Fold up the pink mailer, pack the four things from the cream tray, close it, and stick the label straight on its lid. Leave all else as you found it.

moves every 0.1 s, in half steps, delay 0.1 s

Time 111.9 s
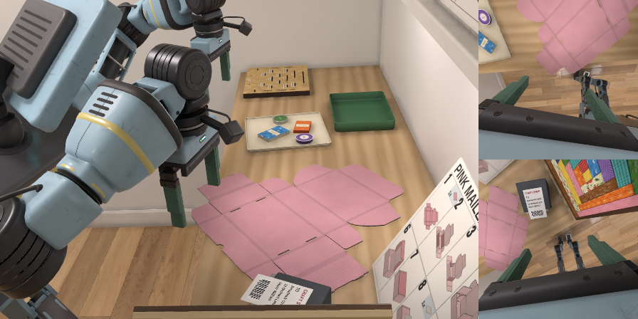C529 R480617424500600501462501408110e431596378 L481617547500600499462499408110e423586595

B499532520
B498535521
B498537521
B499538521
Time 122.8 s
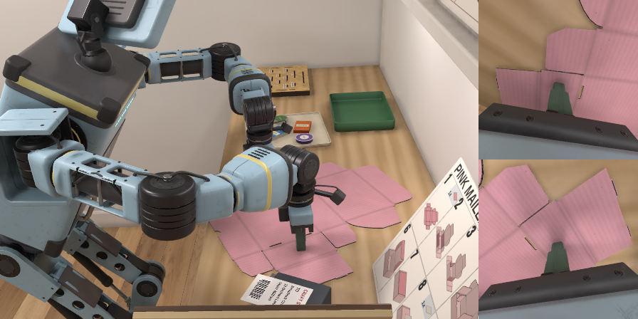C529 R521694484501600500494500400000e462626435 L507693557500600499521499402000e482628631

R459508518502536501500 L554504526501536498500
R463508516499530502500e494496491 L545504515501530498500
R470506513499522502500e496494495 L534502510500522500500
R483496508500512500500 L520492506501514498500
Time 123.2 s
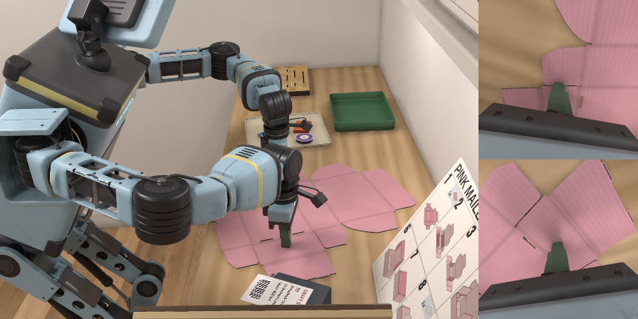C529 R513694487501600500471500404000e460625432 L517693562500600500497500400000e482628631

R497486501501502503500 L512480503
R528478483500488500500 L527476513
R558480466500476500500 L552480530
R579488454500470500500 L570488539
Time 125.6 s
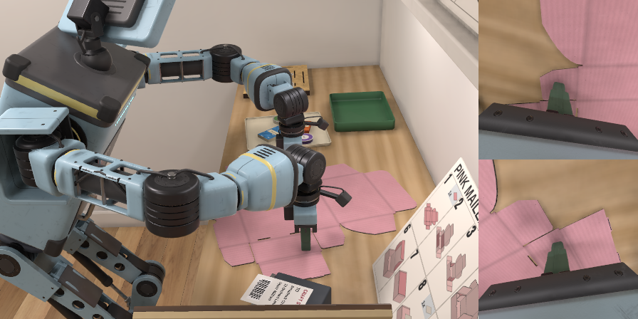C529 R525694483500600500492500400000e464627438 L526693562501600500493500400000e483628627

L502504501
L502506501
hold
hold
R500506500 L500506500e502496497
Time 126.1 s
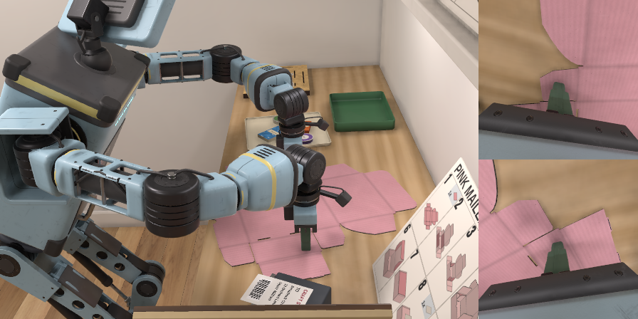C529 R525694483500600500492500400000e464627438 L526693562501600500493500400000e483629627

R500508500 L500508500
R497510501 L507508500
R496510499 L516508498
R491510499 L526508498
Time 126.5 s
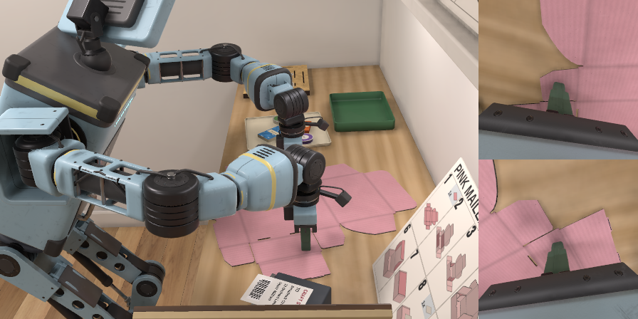C529 R525694483500600500492500400000e464627438 L527693562500600500493500400000e484628626

R487510498 L531508497
R484510499 L535508497
R483510501 L537506495
R483510501 L537506495
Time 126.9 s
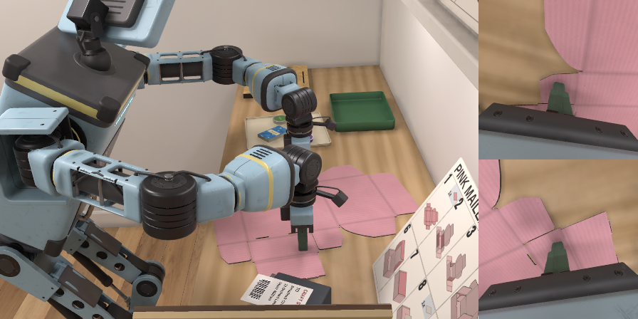C529 R523694483501600500492500400000e463627436 L533693561500600500493500400000e484629621

R483510501 L535506494
R484510502e496496492 L532506495
R486510503 L527506496
R489510502499498502500 L517506497
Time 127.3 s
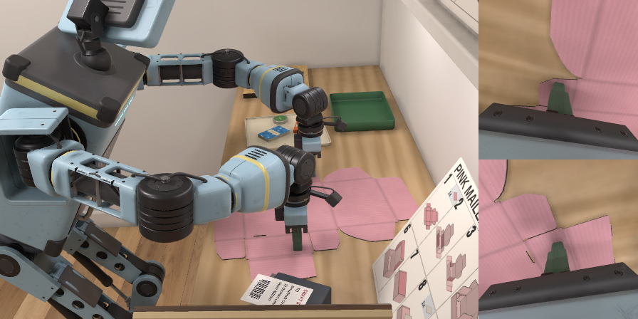C529 R520694483501600500492500400000e462626434 L539693560500600500493500400000e485630615

hold
L504506501
hold
hold
R493510496 L508506496
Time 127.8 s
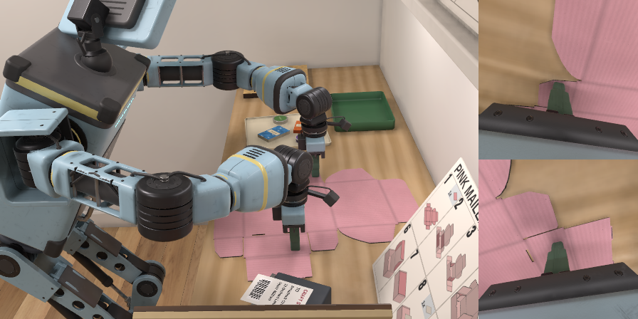C529 R519694483501600500493500400000e462626434 L540693560500600500493500400000e485630614

R488510492 L512506489
R485510490 L515506484
R486510488 L515506481
R489510491 L512506486
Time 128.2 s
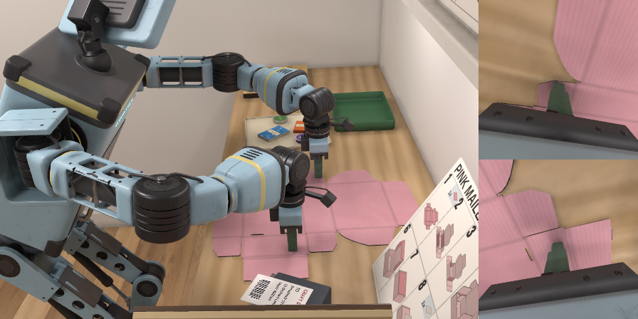C529 R517694482501600500493500400000e460626432 L543693557500600500493500400000e485630609

R493508493 L508504491
R493500496 L506494494
R499490494 L502484501e501484506
R524482489 L493480522e500480536
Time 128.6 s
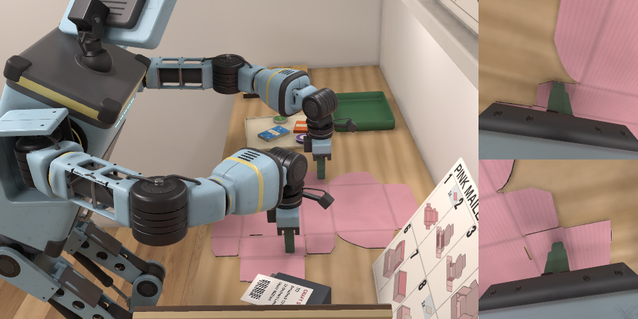C529 R516693481500600500493500400000e459625431 L544692556500600500493500400000e486629607

R546482485 L483484544500498500500
R558488481 L479490558
R561492476500498500500 L480492559
R551500474 L485500552
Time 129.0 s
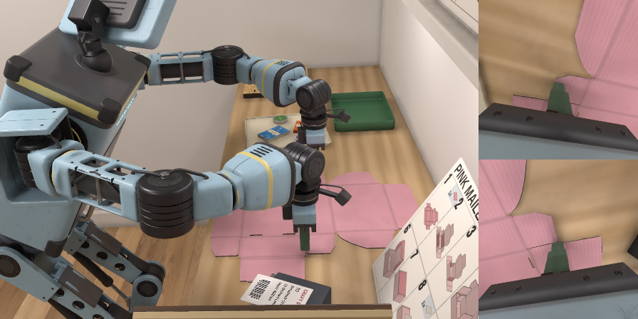C529 R528690477500600500494500400000e463625436 L540689567500600500494500400000e485627622

R539506478 L491506542
R523506487 L496506524
hold
L500500500500498500500
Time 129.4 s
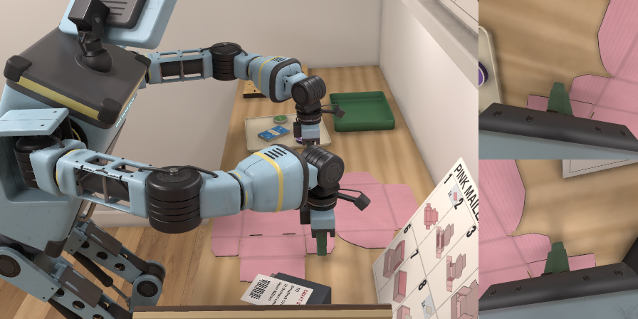C529 R533691474500600500494500400000e465626440 L539690573500600500493500400000e483627627

hold
L500502500500500500500
hold
R498502499 L498502499
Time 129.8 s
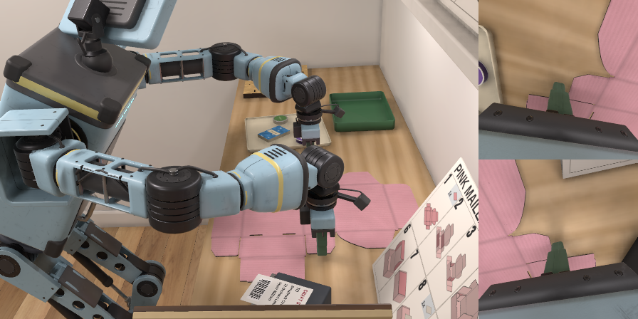C529 R533691474500600500494500400000e465626439 L539690573500600500494500400000e483627627

R492508497 L494508491
R488516497 L490516482
R491518499 L492518483
R496516502 L497516491
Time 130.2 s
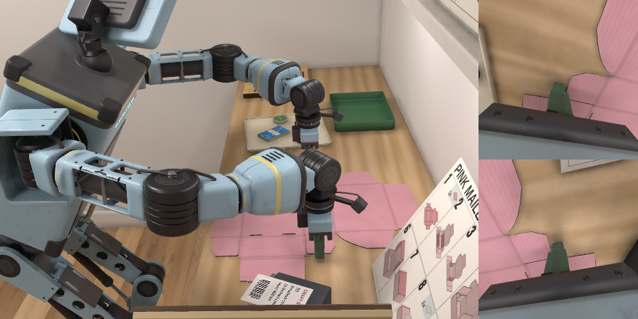C529 R531694473500600500494500400000e464627438 L537693570500600500494500400000e484629626

R501510503 L498510496
R499504502500498500500
R500502500 L500500500
hold
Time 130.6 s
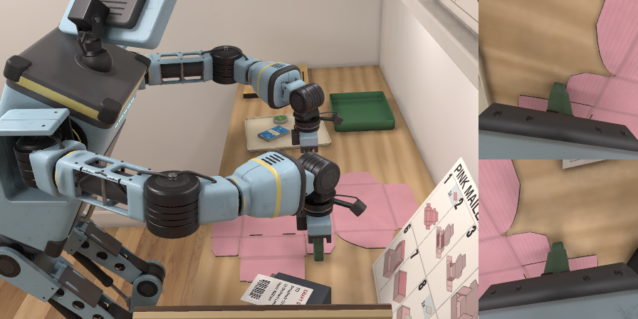C529 R531695474500600500495500400000e464627438 L537694570500600500494500400000e484629626

hold
R500504500 L500504500
R500508500 L500506500
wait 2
R501504503 L501502496e501494496
R502502508 L499498490e501492491
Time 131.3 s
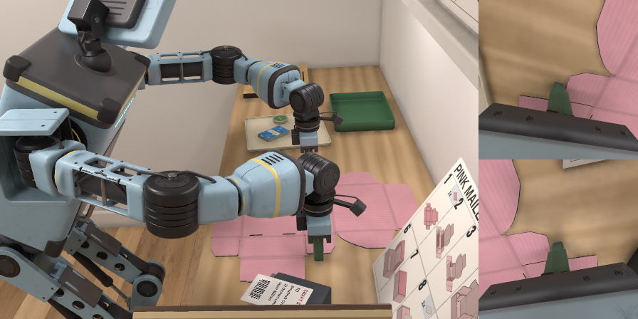C529 R531695474500600500495500400000e464627438 L537694570500600500494500400000e484629626

R501500513 L500498486e502496489
R501500513 L501500491500498500500
R499496509 L501496496
R500492507 L499490497
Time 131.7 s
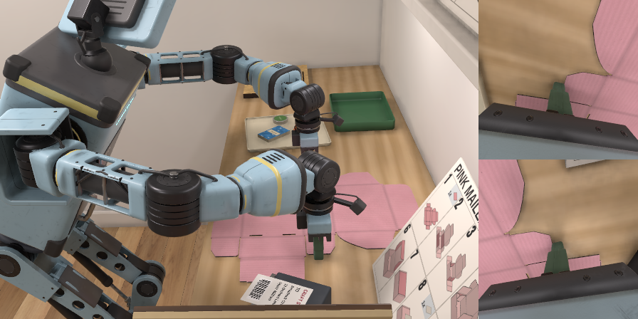C529 R531695475500600499494499400000e465627439 L537694568500600500495500400000e484629624

R500484507504500501500 L499484494497502501500
R502476508507500500500 L498478492493502500500
R501472513513500499500 L499472487486500500500
R501470517520498499500 L498470484478500500500
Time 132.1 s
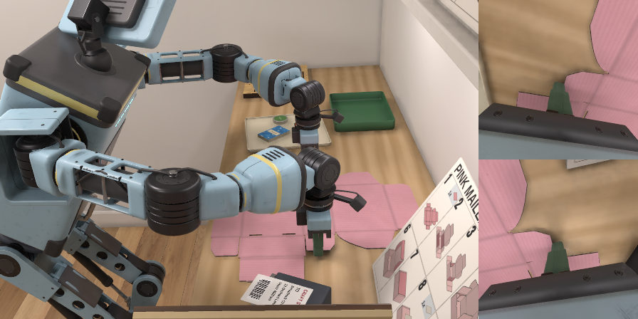C529 R531691476500600502494502400000e464626438 L537690568500600497494497400000e484627626

R500472522527498499500 L498474477473500501500
R500476529530500498500 L497476472473500501500
R501484534526500498500 L497482465476502501500
R501490542520498499500 L498490460480502501500
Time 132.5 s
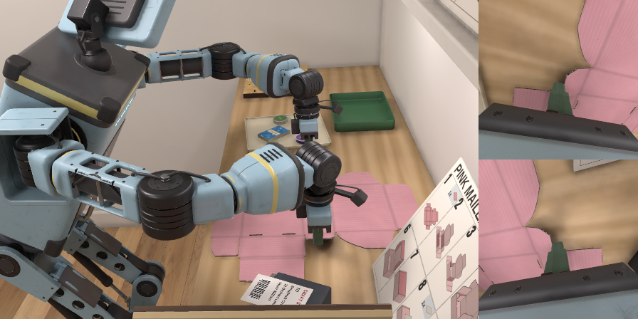C529 R532685479502598519494519402000e462626434 L537684564500598481495481402000e482628631

R501494549517498499500 L498496453483502501500
R504492545516498501500 L499496451484500502500
R502488547514500500500 L495490449484500502500e504502483
R503492550514500500500 L495494449486500500500e505502482
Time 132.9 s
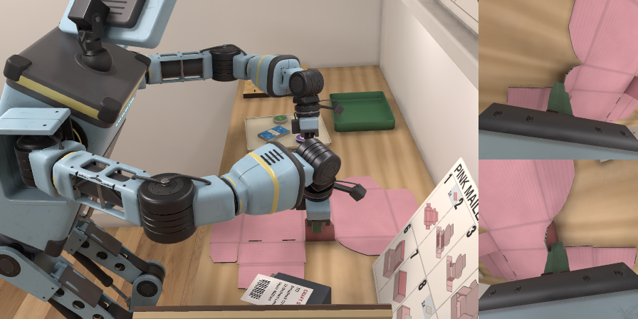C529 R532683488501595531495531405000e463628437 L537682555498595469495469405000e483630628

R504502553516500498500 L500502450486500500500
R504516553514500500500e507512514 L498516448486500500500
R502528544 L498528456
R501536534503500499500 L499536466
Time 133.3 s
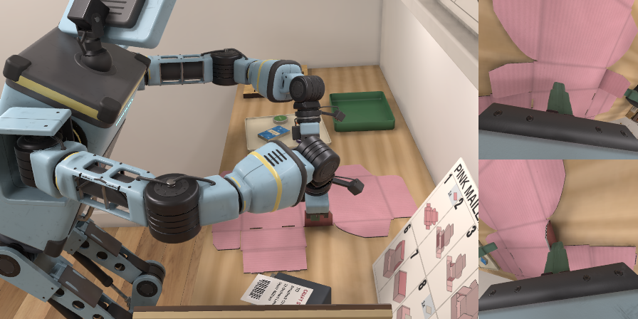C529 R533685499502592540495540409000e465630440 L536684544498591460495460409000e484633623

R501534524 L499534476
R501532517 L501528484
R502522511 L501518491
L499508497
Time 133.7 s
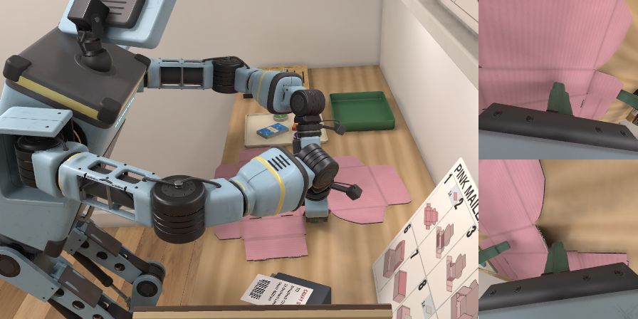C529 R533691504502591541495541409000e466633443 L536690539498591460495460409000e484636619

R498488492493500500500 L501484510506500499500
R498464477488500499500 L501464524512500501500
R498450456481500500500 L501450542519500500500
R493452438474500502500 L499454559524500499500e501448520
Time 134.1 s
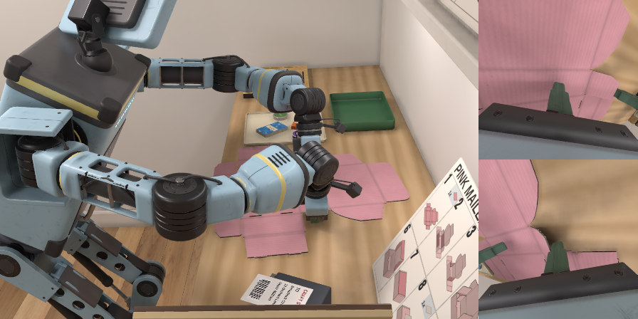C529 R533687501502594535495535407000e466629441 L536686543498594465495465407000e484631620

R474466427472500503500 L481466576527500499500
R449482421473500501500 L455482586527500499500
R425492432478500500500 L430494576522500500500
R409500449482500502500e448482434 L413500560519500500500
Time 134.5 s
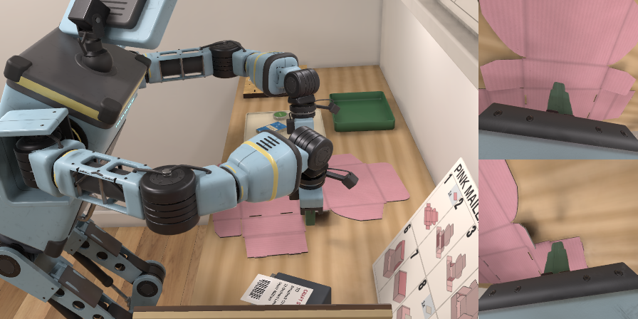C529 R525681485501599516495516401000e459623431 L530680559500599483495483402000e482624633

R401506465484500502500e448484441 L402506543514500500500
R397508475487500501500e447494446 L399510534512500501500
R396510479492500502500e447496450 L396512530509500501500
R397516482492500502500 L397516528509500501500
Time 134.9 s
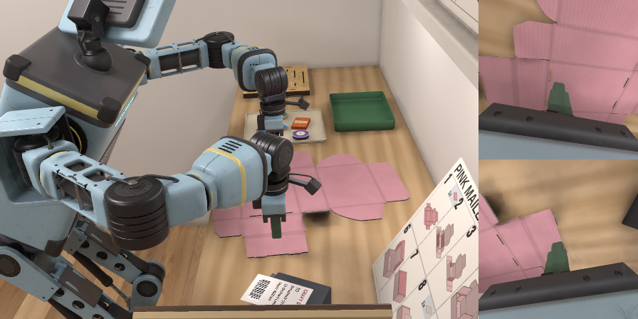C529 R504682478501600506495506400000e448620419 L509681568501600493494493400000e477622645

R403520484492500502500 L402520524508500503500
R412530488493500503500 L412530521508500503500
R435538493496500502500 L435538512e492514512
R459540497 L458540506e496512507
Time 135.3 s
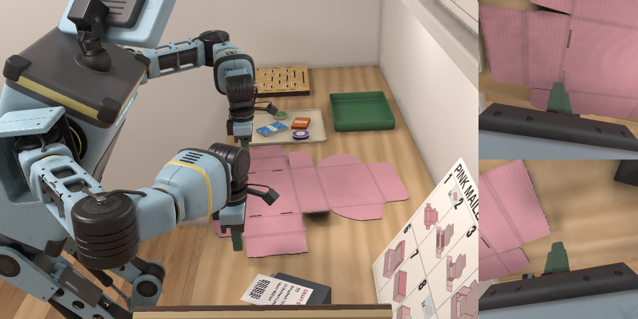C529 R484687475500600501494501400000e439623412 L490686573501600499495499400000e474624651

R481528500 L480528501502500501500
L494510501
hold
hold
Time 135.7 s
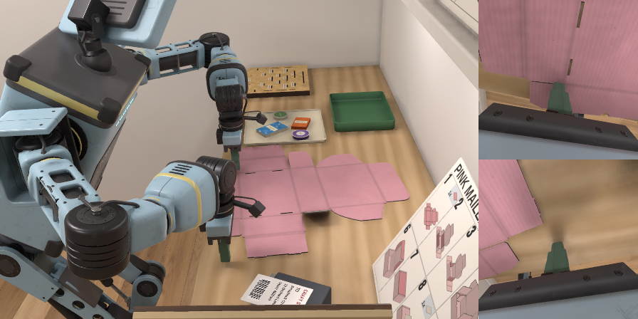C529 R480692475500600500495500400000e438624412 L486690574501600500495500400000e474625651

R502502523500498500500 L491504521500498500500
R505506547500494500500 L481508540500494500500
R507508565498492499500e555502541 L474512557499492502500
R508508568498490499500e555500544 L471514562499490502500
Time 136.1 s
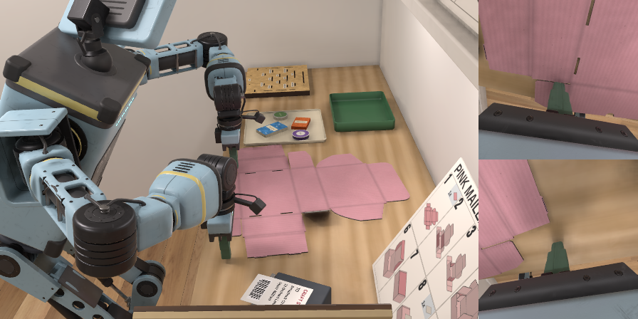C529 R481692480500600500497500400000e442625414 L484691578501600500497500400000e471626655

R507508565500490500500e551504546 L472512561500490500500
R506508557502492501500e543506543 L476510551500492500500
R505510537 L486514529
R503512514 L493520510
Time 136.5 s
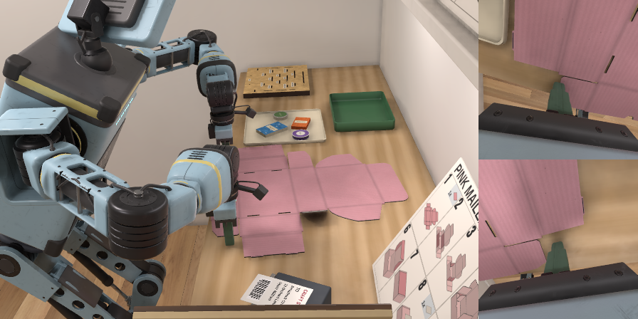C529 R482694495500600500504500400000e454626425 L479693591501600499504499400000e461627667

R501510503500500500500 L496520502
hold
hold
R500504507 L497510498
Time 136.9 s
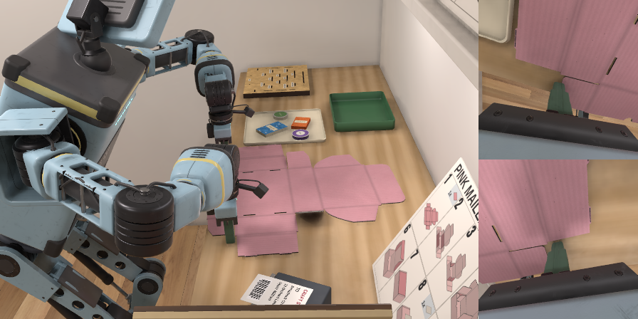C529 R482695495500600500504500400000e454626425 L479693591502600499504499400000e461627667

R499500512 L497502493
R500500514 L497500491
R501498510 L498500489
R499496504 L501498491
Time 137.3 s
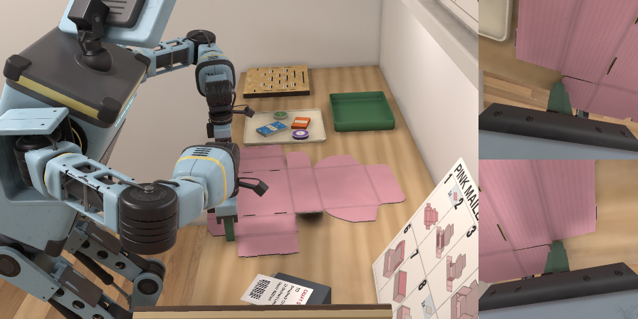C529 R482695497500600500504500400000e455626426 L478693590500600500504499400000e462627666

R500492500 L502494494
R502484501503500499500 L499486497498500499500
R501478503504500501500 L499478497496500499500
R498476506512500501500 L500474493488500499500
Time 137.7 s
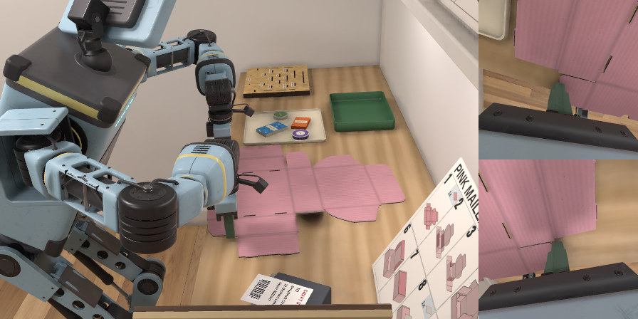C529 R482691498500600502504502400000e455625426 L478690589501600498504498400000e462626666

R498474511519500500500 L502474487479500498500
R499474516526500500500 L501476484474500500500
R497476522528500502500 L502476479474500500500
R500482526522500503500 L500482474478500500500
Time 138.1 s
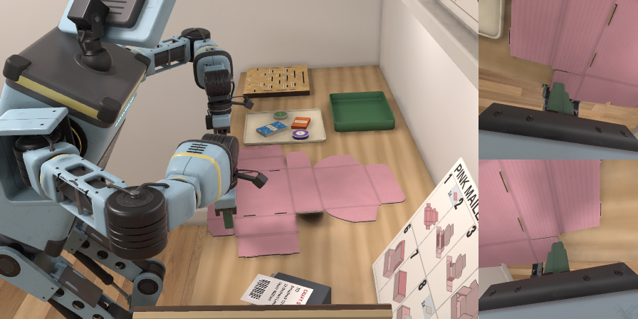C529 R482686501499598519504519402000e450625421 L478685586501598481504481402000e457625671

R500488529516500501500 L501486469484500499500
R498490535514500500500 L503488466486500500500
R497488541514500500500e511500512 L503488459486500500500
R498490547513500502500e514500514 L502490453487500498500e519500486
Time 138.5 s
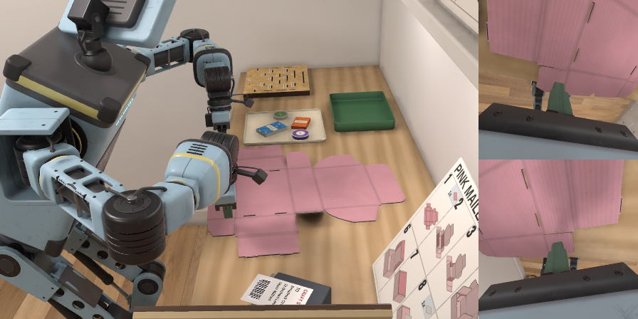C529 R482683508499596529503529404000e450626422 L479682580501596471504471404000e457626671

R499494549513500502500e518504517 L501494451487500498500e519500482
R497504551514500500500 L503504449486500500500
R497516551514500500500 L503516449486500500500
R499530545 L503530456491500499500
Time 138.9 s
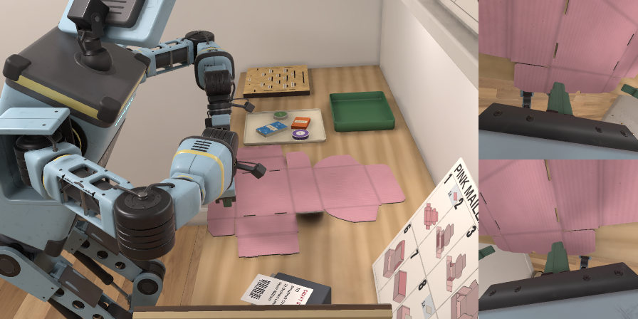C529 R481684520498592539503539408000e455629426 L479682567501592460504460408000e463628665

R500536536 L503536466
R498534525 L502534475
R499526516 L501526484
R499518509 L501516491
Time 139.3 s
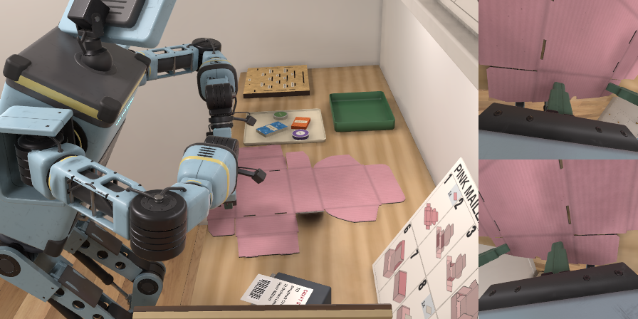C529 R481691526498592540503540408000e458633431 L480689561502591459504459409000e466633661

R501508503 L499508497
R501486491496500499500 L499486509506500499500
R502462475488500499500 L498464525512500501500e502466501
R501450458479500498500 L499452542519500500500e498450511
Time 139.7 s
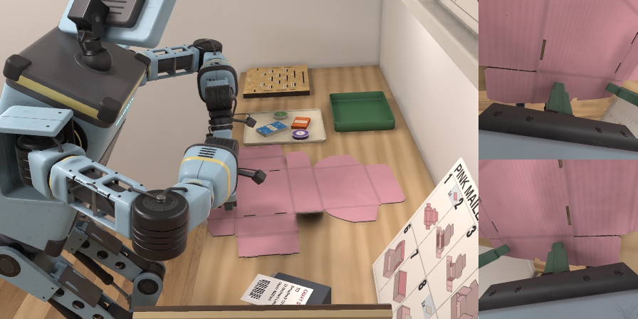C529 R481688524499593537503537407000e458631431 L479687563502593463504463407000e467630661

R501454448477500499500 L498454554523500501500e494456508
R501472462484500499500 L497472537516500501500
L498490513506500502500
hold
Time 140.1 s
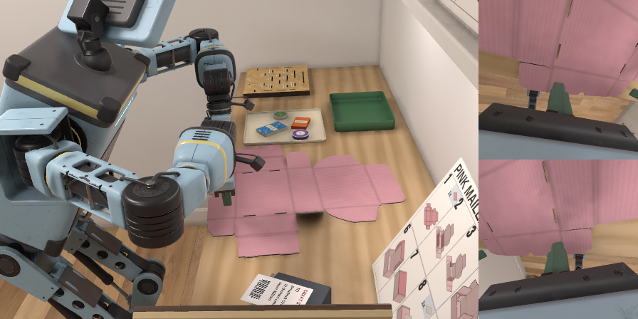C529 R481682516499597526504526404000e458624429 L479680571502596473504473404000e466624662

R500500500
R499498497499502502523 L502496501503500499519
R503486485494520501500 L511470512512500501500
R504474472489538498540e493470493 L522444517521500502540
